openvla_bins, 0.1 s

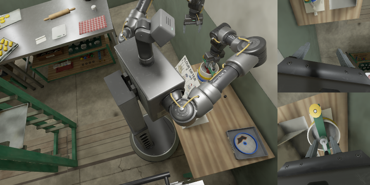R 492 -191 1095, 15 47 87, 96 -26 -3, 40. L 376 -438 1136, 15 46 87, -98 -3 19, 89. Base. Camera 1154, -15 -47 -87

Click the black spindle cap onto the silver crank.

128 124 115 128 128 128 92 128 128 128 128 128 128 207 128 128 128
